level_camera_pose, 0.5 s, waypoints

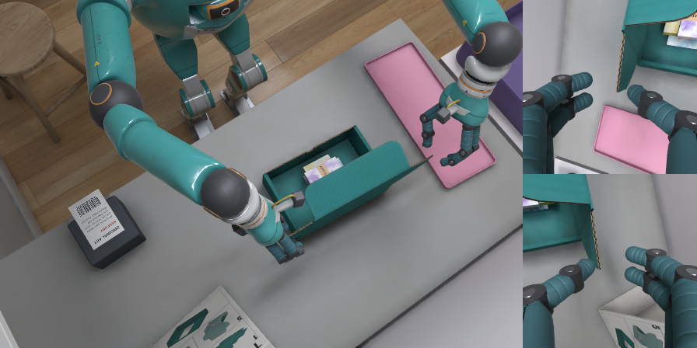R 59 891 153, 44 89 -12, 32 -28 -90, 30, tips 0 -24 145, 12 23 146, -12 23 146. L 359 891 326, -13 89 -44, -60 28 75, 34, tips 0 26 146, 12 -25 147, -12 -25 147. Base. Camera 1948, 1 96 29, 100 -1 0
R515723288544589488532472410030t500500500i500500500m500500500 L590723332487589456440528575034t500500500i500500500m500500500 B500500500

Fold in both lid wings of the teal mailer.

R515727289545589487532471410022t500504500i500496500m500496500 L588727331487588455440529574025t500495500i500505500m500505500
